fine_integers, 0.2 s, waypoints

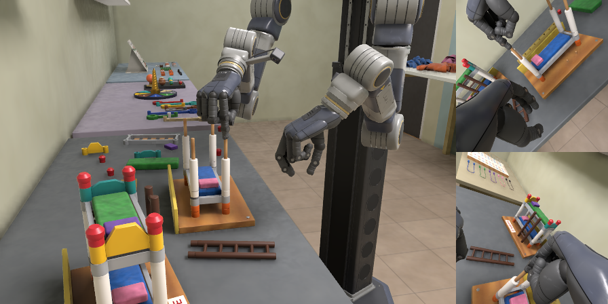R 473 102 200, 15 19 -97, 85 47 23, 0, tips 21 44 80, 17 46 124, 6 43 75, -10 40 66, -22 39 60. L 363 219 132, 0 0 -100, -81 59 0, 25, tips 15 -27 124, 23 -67 126, 7 -67 125, -10 -40 66, -21 -39 59. Base. Camera 929 761 426, -55 -78 -32, -82 58 -1
47343,10218,20012,15528,26633,3817,0,2102,4449,8019,1741,4647,12409,598,4346,7472,-1004,4008,6601,-2228,3879,5970,36300,21908,13232,14220,-27996,-5,2506,1468,-2710,12445,2341,-6714,12573,670,-6719,12503,-1006,-4035,6594,-2125,-3944,5936,0,0,0

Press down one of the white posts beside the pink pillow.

47230,10125,19106,15589,26716,3508,0,2110,4379,8084,1741,4846,12509,617,4316,7481,-1022,4036,6650,-2176,3883,6001,36384,21919,13199,14211,-27989,-23,2531,1481,-2658,12446,2395,-6765,12579,673,-6721,12504,-1013,-4028,6568,-2091,-3950,5944,6,1,0
